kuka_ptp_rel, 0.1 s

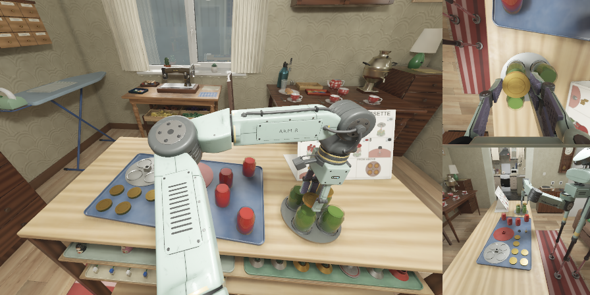R joints -27 109 77 110 -112 -95 2, 599 -234 152, 0 0 -100, 100 4 0, 51. Torso joints 612. Base. Camera 244 6 560, 82 6 -57, 7 -100 0

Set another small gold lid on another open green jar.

PTP_REL {A1 -0.04, A2 -0.58, A3 0.57, A4 0.57, A5 0.73, A6 0.48, A7 -0.27}
GRIP(42.0)
